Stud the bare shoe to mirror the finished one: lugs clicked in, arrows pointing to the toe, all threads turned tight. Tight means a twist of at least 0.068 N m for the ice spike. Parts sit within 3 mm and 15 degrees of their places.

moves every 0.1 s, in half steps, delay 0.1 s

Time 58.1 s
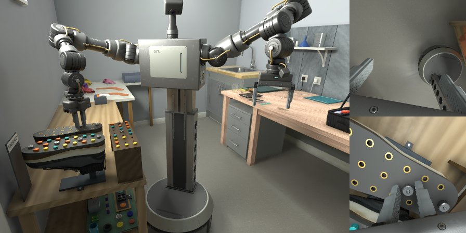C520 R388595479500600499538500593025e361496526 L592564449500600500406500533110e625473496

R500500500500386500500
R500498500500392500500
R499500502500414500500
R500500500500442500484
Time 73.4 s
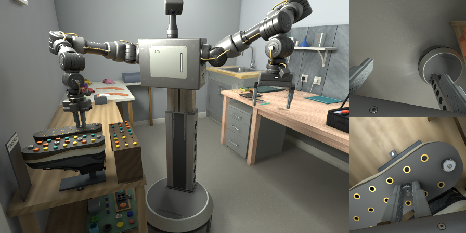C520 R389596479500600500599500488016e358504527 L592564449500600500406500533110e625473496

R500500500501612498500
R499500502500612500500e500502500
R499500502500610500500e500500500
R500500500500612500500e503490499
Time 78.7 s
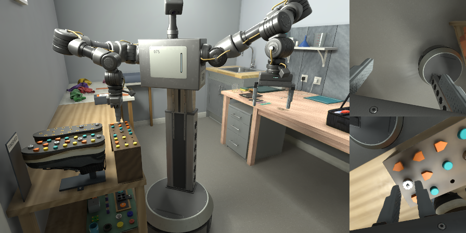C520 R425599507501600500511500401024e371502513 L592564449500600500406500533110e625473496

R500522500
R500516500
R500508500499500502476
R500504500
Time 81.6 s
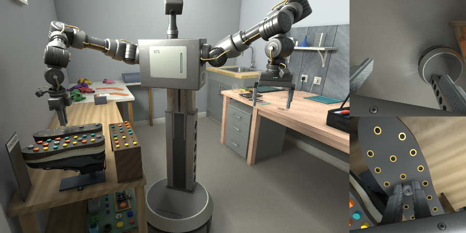C520 R371590473501600500482500598016e360494529 L592564449500600500406500533110e625473496

R491500496
R497500501500494500500
hold
hold
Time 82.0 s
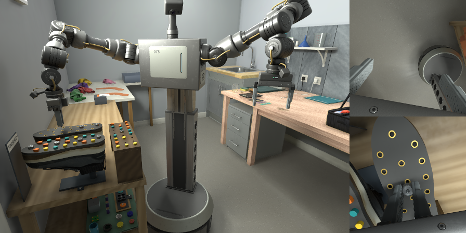C520 R369590472500600500471500596016e361494528 L592564449500600500406500533110e625473496

hold
R500508500
R500518500500498500500
R500522500500496500500
R501518498
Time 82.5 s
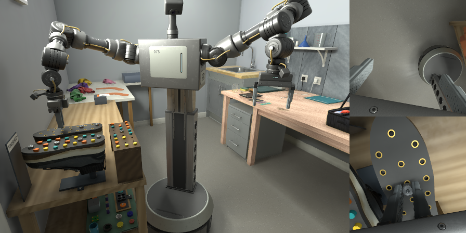C520 R369592472500600500470500595016e361495527 L592564449500600500406500533110e625473496

R501514498500498500500
R500510500
R499506502
hold
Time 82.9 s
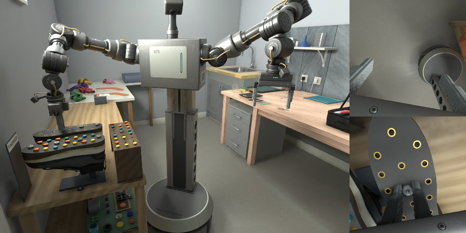C520 R369595472500600500469500595016e361497526 L592564449500600500406500533110e625473496

hold
R500504500498516499500
R500504500498536499500
R500504500500570500500
R500504500500598500500e483536508
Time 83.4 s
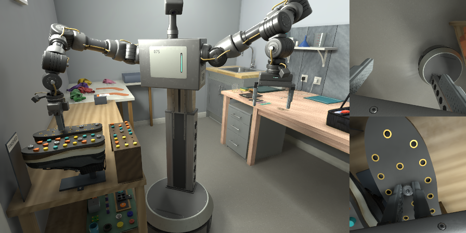C520 R369595472500600500480500598016e360497527 L592564449500600500406500533110e625473496

R500504500500614500500
R500504500499618497500
R500504500498620499500e494512504
R500504500500620500500
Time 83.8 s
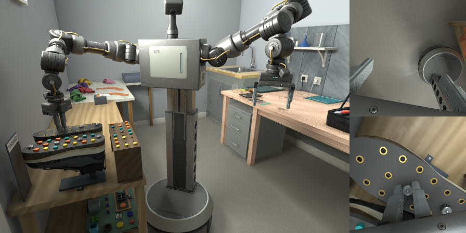C520 R369595472500600500550500586016e358503528 L592564449500600500406500533110e625473496

R500504500500620500500
R500504500500618500500e494516504
R500504500501620498500
R500504500501620498500e499498502
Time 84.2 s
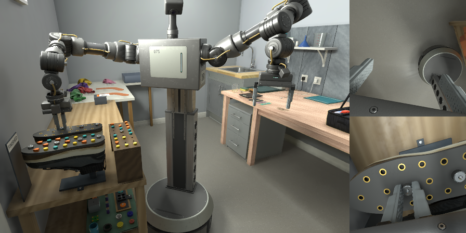C520 R369595472500600500598500521016e357506528 L592564449500600500406500533110e625473496

R500504500500620500500
R500504500500618500500e503494499
R500504500501620498500e499498502
R500504500500618500500
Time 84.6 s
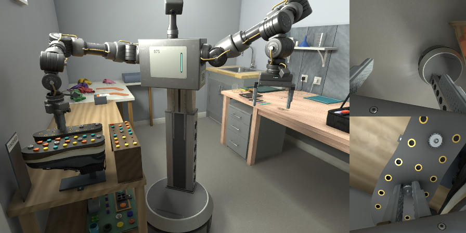C520 R370595472500600500581500441016e357506528 L592564449500600500406500533110e625473496

R500504500500620500500e500500500
R500504500501618498500
R500504500500618500500e499498502
R499504502500618500500e499498502
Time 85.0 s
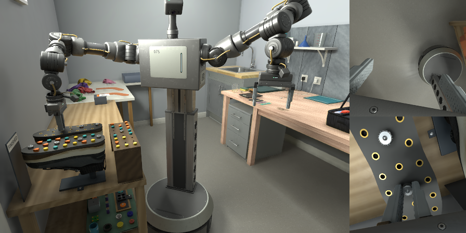C520 R370595472500600500511500401016e357506528 L592564449500600500406500533110e625473496

R499504502501618498500
R499502502501620498500e500500500
R500502500498618499500
R500502500500620500500e500498500
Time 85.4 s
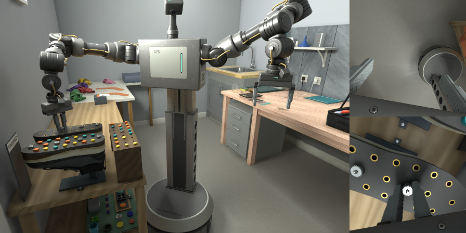C520 R370595472500600500435500424016e357506528 L592564449500600500406500533110e625473497

R500502500501618498500e500500500
R499502502501618498500e500500500
R499502502501620498500e499498502
R499502502501616498500
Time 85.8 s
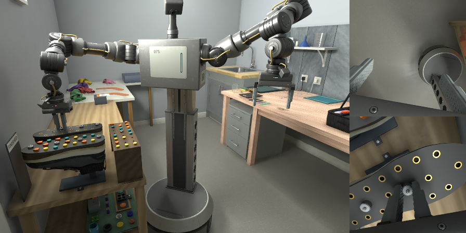C520 R369595472500600500400500497016e357506528 L592564449500600500406500533110e625473496

R499502502500596500500
R500502500500572500500
R500502500500538500500
hold
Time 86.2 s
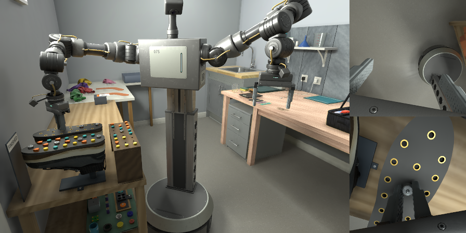C520 R369595472500600500421500561016e357507528 L592564449500600500406500533110e625473496

R499502502500502500500
hold
hold
R499502502500486500510e503490499
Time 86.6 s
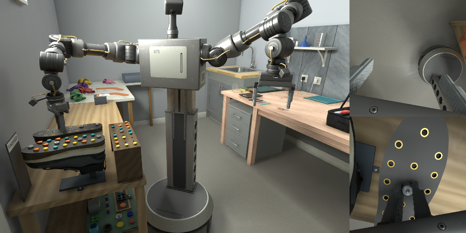C520 R369595472500600500425500566016e356508528 L592564449500600500406500533110e625473496

R499500502500466500509
R500500500500434500500
R501498498500406500500
R500498500500390500500
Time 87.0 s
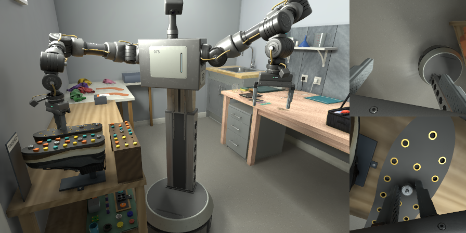C520 R369596472500600500412500547025e357506528 L592564449500600500406500533110e625473496

R500500500500388500500e504482500
R500500500500388500500
R500500500500390500500e508478497
R500500500500388500500
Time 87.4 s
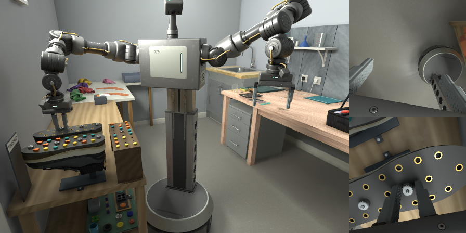C520 R369595472500600500404500472025e358503528 L592564449500600500406500533110e625473496

R500500500500388500500e502492501
R500498500500388500500
R499500502500388500500e497504503
R500500500499386502500
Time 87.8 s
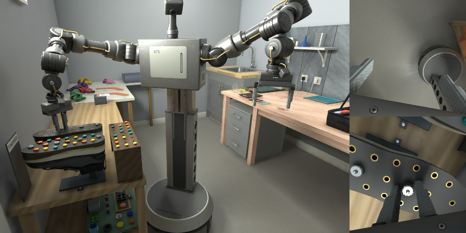C520 R369595472501600500452500412025e359501527 L592564449500600500406500533110e625473496

R500502500499388502500e497506501
R500498500500388500500
R499500502500388500500
R500498500500388500500e499500502
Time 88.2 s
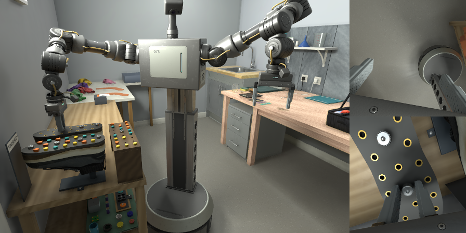C520 R369596472500600500528500404025e359501527 L592564449500600500406500533110e625473496

R500500500500386500500
R500500500500388500500e497506503
R500500500500388500500
R499502502500388500500e497504503
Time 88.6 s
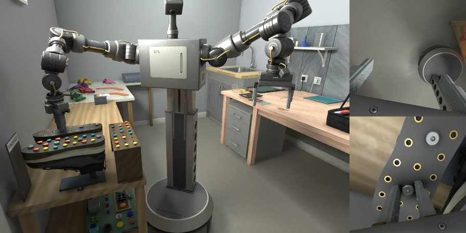C520 R369595472500600500588500453025e359501527 L592564449500600500406500533110e625473497

R500500500498388499500
R500500500500388500500e499500502
R500498500499386502500e500502500
R500500500499388502500
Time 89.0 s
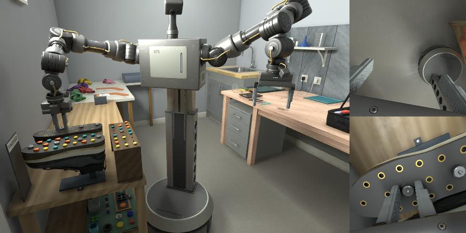C520 R369595472501600500596500529025e359501527 L592564449500600500406500533110e625473496

R500500500500388500500e497504503
R500500500500388500500
R499500502500388500500
R500500500500386500500
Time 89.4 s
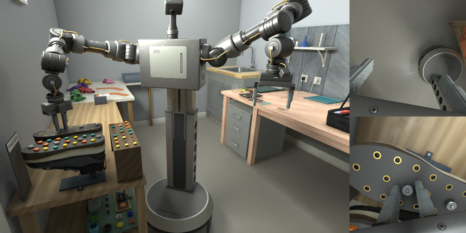C520 R369596472500600500547500588025e359501527 L592564449500600500406500533110e625473497

R500500500500390500500
R500498500500414500500
R500498500500444500483
R500500500500482500500
